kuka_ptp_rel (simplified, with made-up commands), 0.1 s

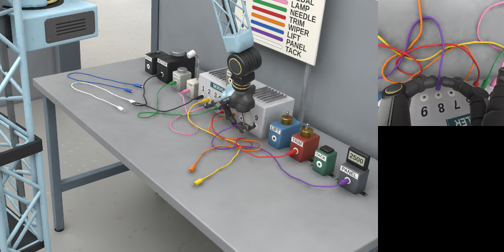R joints 5 75 -17 93 -91 -30 5, 726 -151 43, 21 20 -96, 13 96 23, 6, tips 0 -20 157, 30 126 156, 0 9 159, -30 126 155. Torso joints 806. Camera -595 -1159 866, 65 61 -45, 70 -72 4

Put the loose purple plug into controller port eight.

PTP_REL {A1 -0.09, A2 0.36, A3 -0.09, A4 -0.74, A5 -0.56, A6 -0.29, A7 -0.11}
GRIP(0.0)
